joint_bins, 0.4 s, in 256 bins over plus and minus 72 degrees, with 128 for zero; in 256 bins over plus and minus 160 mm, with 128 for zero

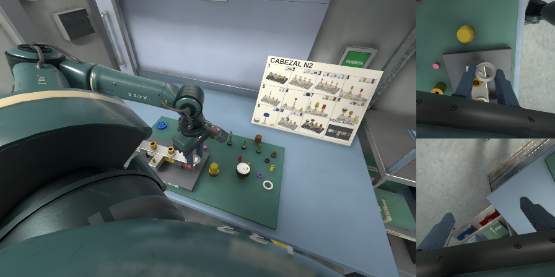R joints 117 56 -95 121 -68 98 -114, 358 -214 330, 0 0 -100, 0 100 0, 110. L joints 88 89 -106 135 -103 77 -35, 287 339 123, 0 0 -100, -99 -14 0, 32. Torso joints 493. Base. Head 47 46. Camera 84 59 562, 47 51 -72, 73 -68 0

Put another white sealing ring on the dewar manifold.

128 128 128 128 128 128 128 255 126 157 134 118 134 129 88 52 127 128 128 128 128 128
